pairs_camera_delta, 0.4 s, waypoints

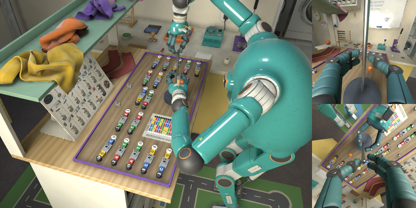R 100 -247 1242, -1 76 65, -84 35 -41, 14, tips 0 -16 146, 12 15 147, -12 15 146. L 103 -141 1322, 1 -66 75, 100 1 0, 18, tips 0 18 145, 12 -17 147, -12 -17 146. Base. Camera 930, 0 -75 -66

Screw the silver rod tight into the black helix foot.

R: position x=-2 y=+3 z=-3 rotation rx=+0.4 ry=-40.9 rz=-35.7 grip=+1 thumb thumb_x=+0 thumb_y=+0 thumb_z=+0 index index_x=+0 index_y=+0 index_z=+0 middle middle_x=+0 middle_y=+0 middle_z=+0 | L: position x=+0 y=+0 z=+0 rotation rx=+0.0 ry=+0.1 rz=+0.1 grip=+1 thumb thumb_x=+0 thumb_y=+0 thumb_z=+0 index index_x=+0 index_y=+0 index_z=+0 middle middle_x=+0 middle_y=+0 middle_z=+0 | base forward=+0 left=+0 turn_left=+0.0
